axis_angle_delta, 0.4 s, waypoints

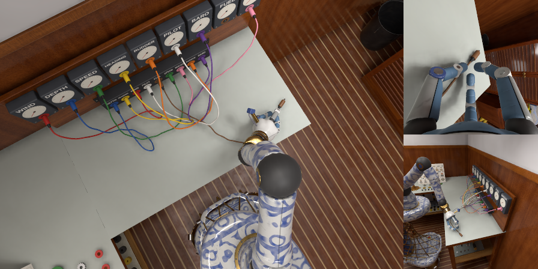R 451 -322 887, 35 -74 -57, -66 -63 42, 16, tips 0 -16 146, 14 8 146, -14 8 146. Base. Camera 342 50 2018, 16 -9 -98, -50 -87 0

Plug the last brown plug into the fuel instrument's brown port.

position: 1.1 -2.6 -1.7; rotation: 0.00 0.01 -1.00 0.5; gripper: 1.6; index: 0.0 0.0 0.0; middle: 0.0 0.0 0.0
